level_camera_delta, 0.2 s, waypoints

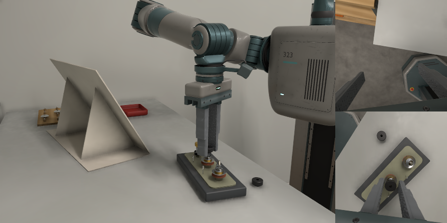R 94 282 702, 0 100 0, -66 0 -75, 34. L 403 164 466, 0 100 0, -62 0 78, 128. Base. Camera 361, 0 26 97, 100 1 0

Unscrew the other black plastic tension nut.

R501500500500576500500 L500500500500500500500 B500500500
